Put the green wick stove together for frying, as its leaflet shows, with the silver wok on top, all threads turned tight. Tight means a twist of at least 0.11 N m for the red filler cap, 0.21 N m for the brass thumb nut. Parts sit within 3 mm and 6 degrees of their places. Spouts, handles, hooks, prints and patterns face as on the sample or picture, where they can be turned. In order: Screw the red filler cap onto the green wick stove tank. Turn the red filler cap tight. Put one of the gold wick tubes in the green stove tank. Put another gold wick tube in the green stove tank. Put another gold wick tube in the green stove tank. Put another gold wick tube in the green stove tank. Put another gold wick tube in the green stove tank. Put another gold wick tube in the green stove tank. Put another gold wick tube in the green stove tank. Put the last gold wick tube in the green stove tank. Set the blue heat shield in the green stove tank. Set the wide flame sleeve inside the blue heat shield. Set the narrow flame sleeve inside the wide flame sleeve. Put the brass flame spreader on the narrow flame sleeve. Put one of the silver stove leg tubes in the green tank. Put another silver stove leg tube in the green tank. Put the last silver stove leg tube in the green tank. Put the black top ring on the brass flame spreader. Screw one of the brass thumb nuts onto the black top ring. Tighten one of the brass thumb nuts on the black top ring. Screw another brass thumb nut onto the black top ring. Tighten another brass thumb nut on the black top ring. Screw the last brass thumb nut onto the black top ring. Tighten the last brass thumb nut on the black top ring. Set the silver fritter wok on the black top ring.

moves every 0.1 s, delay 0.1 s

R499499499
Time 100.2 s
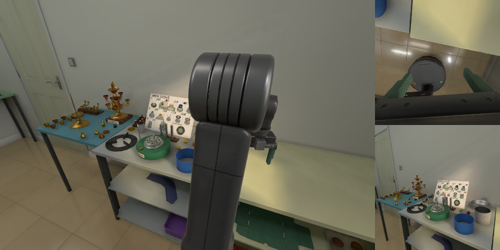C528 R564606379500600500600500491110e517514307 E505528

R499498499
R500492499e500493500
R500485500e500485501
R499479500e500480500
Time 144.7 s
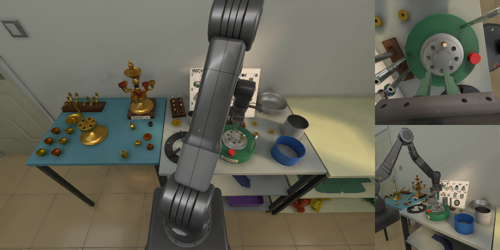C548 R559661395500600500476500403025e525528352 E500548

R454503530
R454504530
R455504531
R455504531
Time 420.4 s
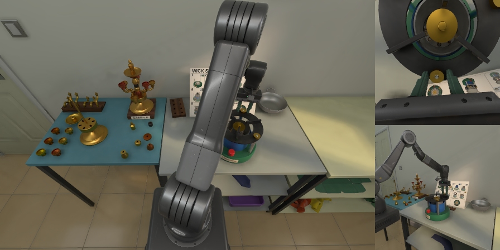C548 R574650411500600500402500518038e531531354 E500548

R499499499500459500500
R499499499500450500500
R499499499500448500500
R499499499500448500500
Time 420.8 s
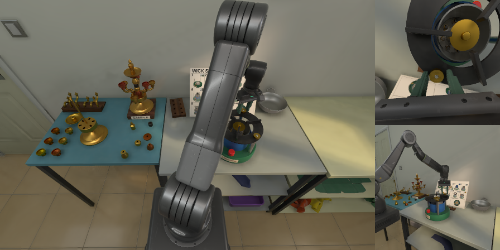C548 R574650411500600500409500458038e531531354 E500548

R499499499500448500500
R499499499500448500500
R499499499500452500500
R499499499501470500500
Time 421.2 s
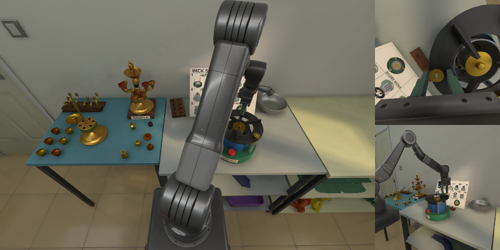C548 R574650411500600500465500406038e531531354 E500548

hold
R500499499500499500500
R500499499500500500496
R499500499
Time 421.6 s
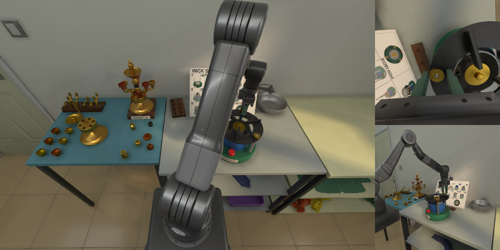C548 R574650411500600500482500402038e531531354 E500548

hold
hold
R499499499500500500496
hold
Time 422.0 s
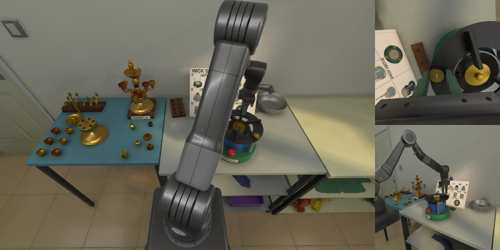C548 R574650411500600500482500402030e531531354 E500548

R499499499500500500496
hold
R499499498500500500496
hold
R499499498500504500500
R499499498500520500500
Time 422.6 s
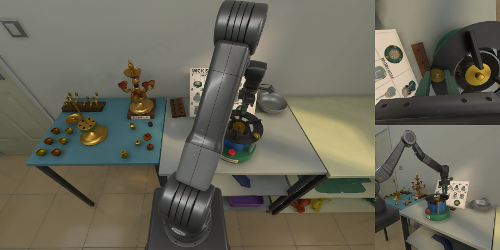C548 R574650411500600500482500402027e531531354 E500548

R499499498500537500500
R499499498500545500500
R499499498500546500500
R499499498500546500500
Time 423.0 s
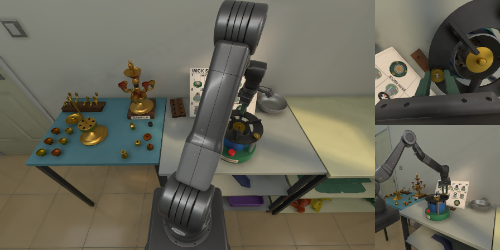C548 R574650411500600500440500420027e531531354 E500548

R499499497499544500500
R498499497499528500500
hold
hold
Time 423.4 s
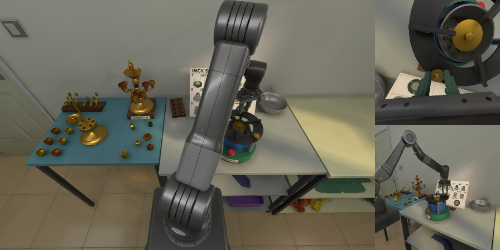C548 R574650411500600500406500465027e531531354 E500548

hold
R498499497500501500511
hold
R498499497499500500500
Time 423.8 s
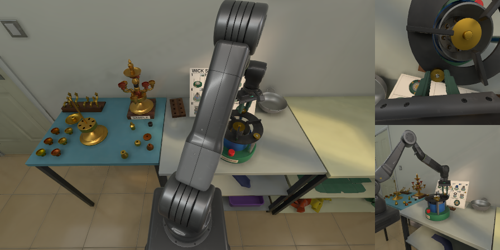C548 R574650411500600501406500467027e531531354 E500548

hold
hold
hold
R499499499500488500500
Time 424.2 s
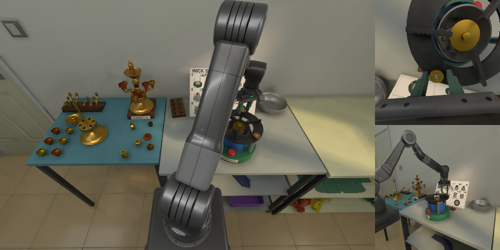C548 R574650411500600500406500467038e531531354 E500548

R499499499500468500500
R499499499500454500500
R499499499500449500500
R499499499500459500500
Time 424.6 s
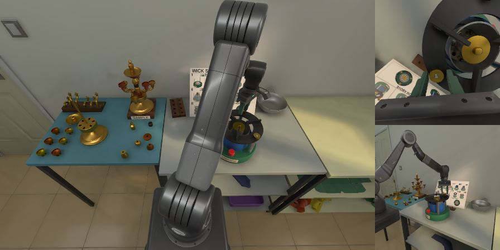C548 R574650411500600500434500425038e531531354 E500548

R499499499500480500500
hold
hold
R500499499500501500496
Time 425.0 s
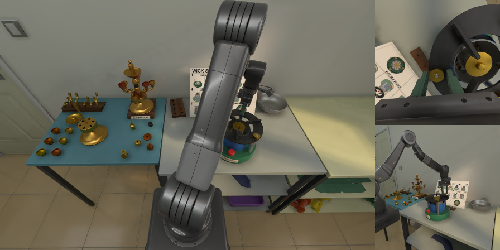C548 R574650411500600500457500410038e531531354 E500548

hold
R499499499
R499499499500500500496
hold
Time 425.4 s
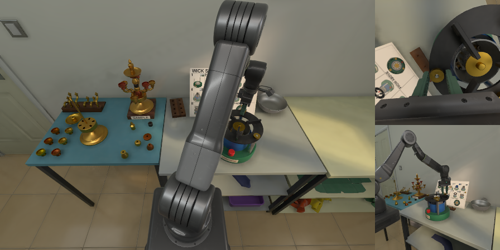C548 R574650411500600500457500410030e531531354 E500548

R499499499501500500496
hold
R498499498500500500496
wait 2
R498499498500510500500
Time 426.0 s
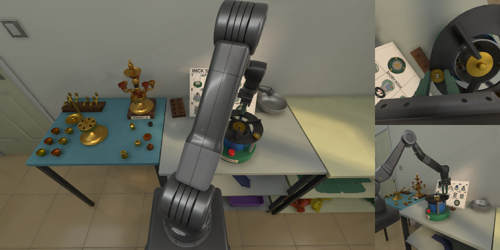C548 R574650411500600500457500410027e531531354 E500548

R498499498500529500500
R498499498500542500500
R498499498500546500500
R498499498500547500500
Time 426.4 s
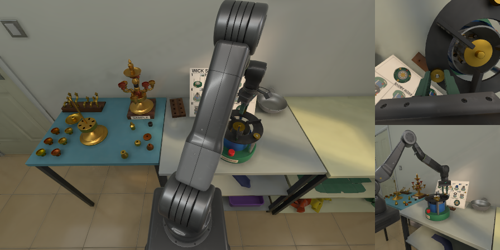C548 R574650411500600500427500431027e531531354 E500548

R498499498500547500500
R498499498500537500500
R498499498500519500500
hold
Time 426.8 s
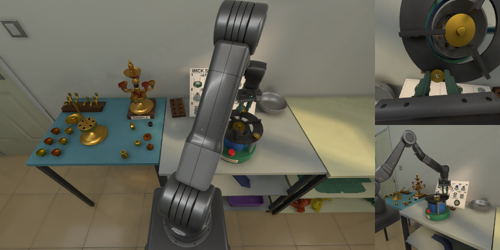C548 R574650411500600500401501487028e531531354 E500548

hold
R498499498500502501510
hold
hold
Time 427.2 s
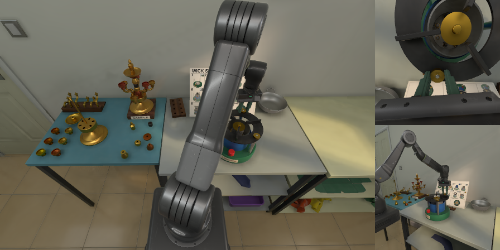C548 R574650411500600500400500491029e531531354 E500548

hold
R499497500
R499487499
R499477499
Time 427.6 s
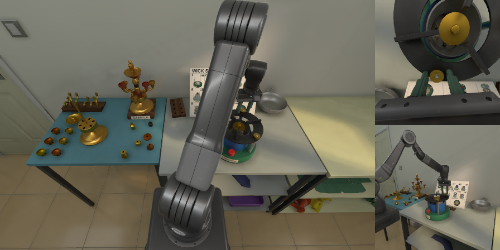C548 R574649411500600500400500492038e531531354 E500548

R499476499
R499482499
R499489500
R499496499
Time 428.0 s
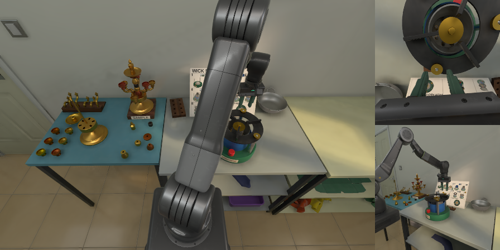C548 R574640411500600500400500493038e529527350 E500548

hold
hold
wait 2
B500497500
B500488500
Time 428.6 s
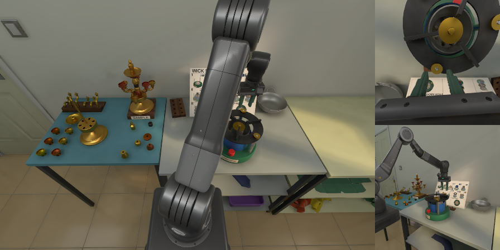C548 R574640411500600500400500493038e529527350 E500548

B499476501
B498464501
B498454501
B498446501
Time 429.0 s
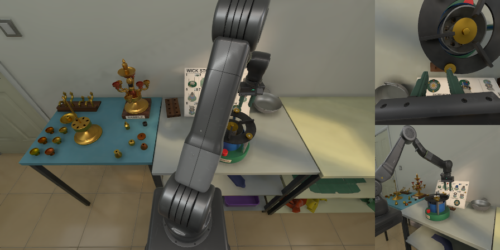C548 R574640411500600500400500493038e527527350 E500548

B498441502
B498438502
B498437501
B498439501
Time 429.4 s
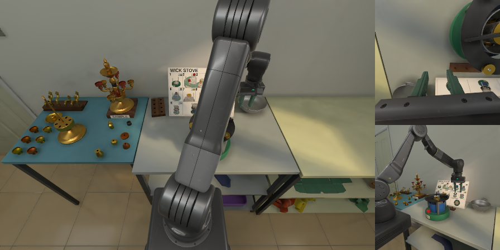C548 R574640411500600500400500493038e526527350 E500548

B498443501
B498451501
B498460501
B499471501
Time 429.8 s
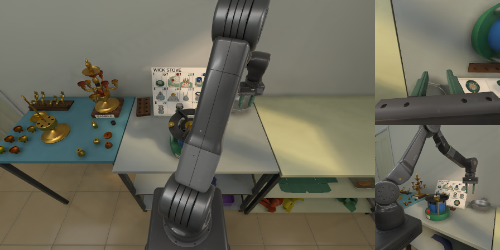C548 R573640411499600500400499493038e526527350 E500548

B499482501
hold
hold
hold
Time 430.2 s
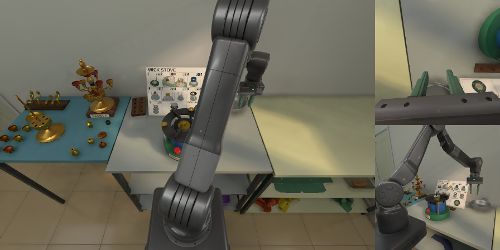C548 R573640411500600500400500493038e528527350 E500548

hold
hold
hold
hold
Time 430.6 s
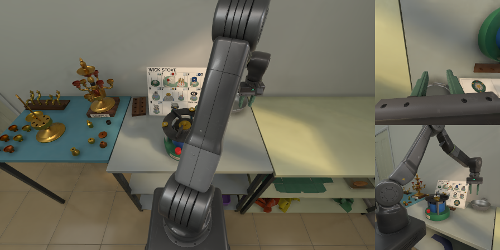C548 R574640411500600500400500493038e529527350 E500548

R501501503500493499496
R504504508500487497500
R505505511501483497500
R506504512501482497500
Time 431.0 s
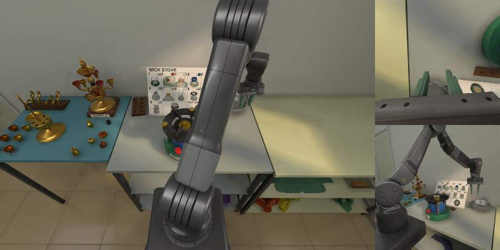C548 R575641413502600500402502480034e529528352 E500548

R506505511501481496500
R505506512502481496500
R506505512502481497500
R506505512502482497497
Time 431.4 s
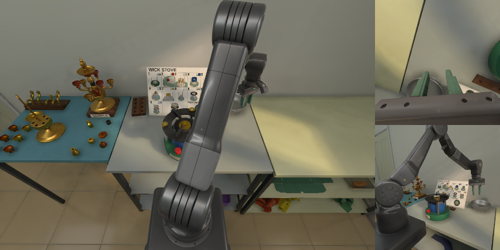C548 R578644419506600504412507453034e530531355 E500548

R506505512502482497500
R505504512503481497500
R505505512503481497500
R505506512503482498500
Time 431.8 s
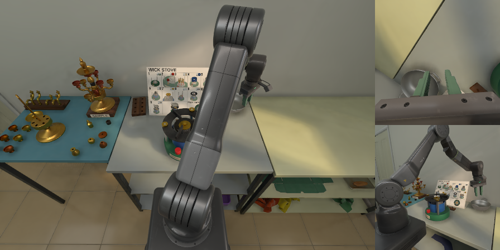C548 R581646425509599509430513430031e531534358 E500548

R505505513503482498500
R505504513503481498500
R504505512503481498500
R504505512504481498500
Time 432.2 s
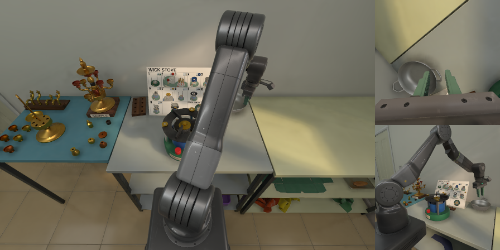C548 R583649431508598516453518414031e533537360 E500548

R504505513504481498500
R504505512503482499500
R504505512503482499500
R504504512504481500500
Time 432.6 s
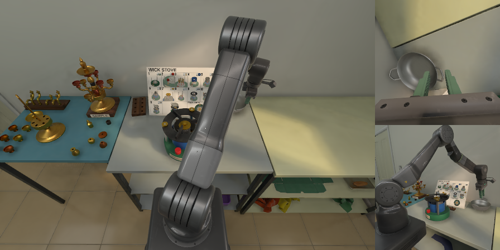C548 R585652437505597522479523405031e536541362 E500548

R504505512504481500500
R504505513504481500500
R503505512504481500500
R503504512504482500500
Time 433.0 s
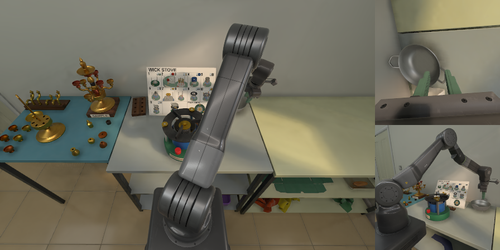C548 R588655443497596528507528404031e540546365 E500548

R503505512504482500500
R503505512504481501500
R503506511503481501500
R504505511503481501500
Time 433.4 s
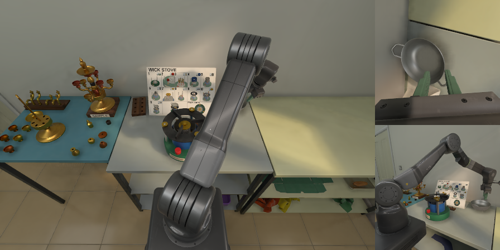C548 R589657448488594532533534412031e544552367 E500548

R503506511503481502500
R503507511503481502500
R503510511503482502500
R502512510503483502500
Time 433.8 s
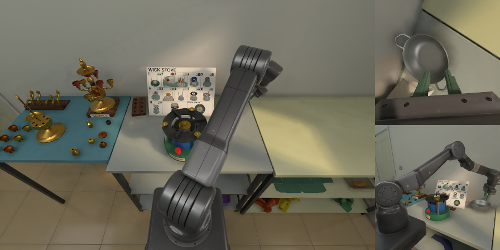C548 R591661453477592530556538426031e549563371 E500548

R501513506502489501500
R500511502501496501500
R499506499501499500500
hold
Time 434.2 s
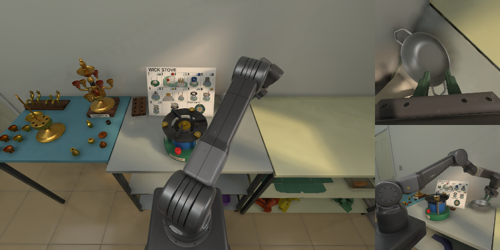C548 R592666456471591529564541435031e553573374 E500548

R499499499500500500500
hold
hold
R499511499500501500500
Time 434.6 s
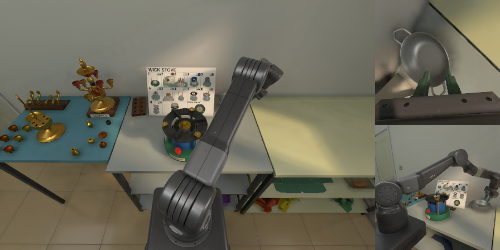C548 R592667456471591529565541436031e553573374 E500548

R499525499500502500500
R499535499500502500500
R499534499501502499500
R498527499
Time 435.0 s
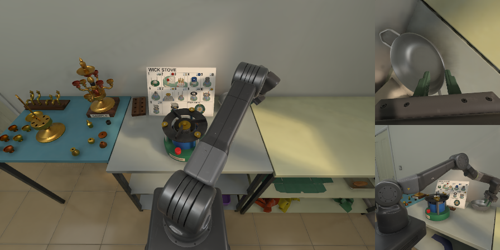C548 R592678456471591529563541434031e554579376 E500548

R498517499500501500500
R499508499
hold
hold
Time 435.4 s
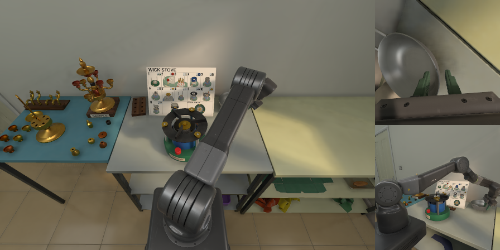C548 R592685456472591530562541433031e555584377 E500548

R499499499500500500469
hold
hold
hold
hold
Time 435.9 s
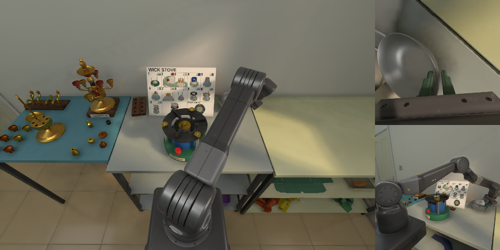C548 R592685456472591530562541433006e555584377 E500548

hold
R499496499
R499488497501499500500
R498477494501497500500
R496468489501495501500
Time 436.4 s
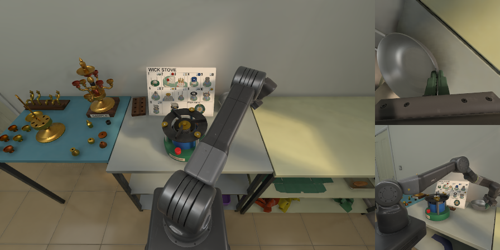C548 R591684455472592529563540434002e554582377 E500548

R496465487501494501500
R496472489501495501500
R497482492501496501500
R498491496
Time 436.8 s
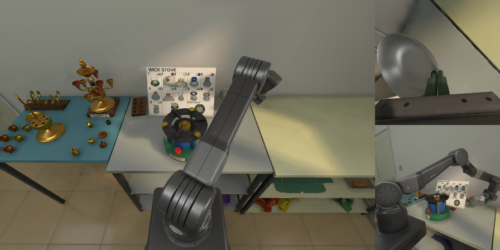C548 R590672451470591527568540439002e553572374 E500548

hold
hold
hold
hold
R496490492501498501500
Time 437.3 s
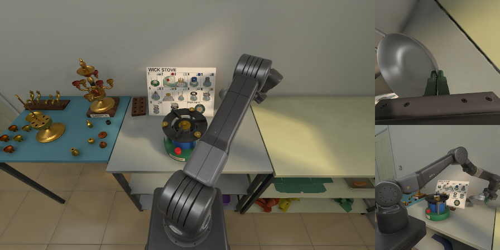C548 R590670450469591526569541440002e553570373 E500548

R493481484501495501500
R490469475501491501500
R487463468501489501500
R486459465501488501500
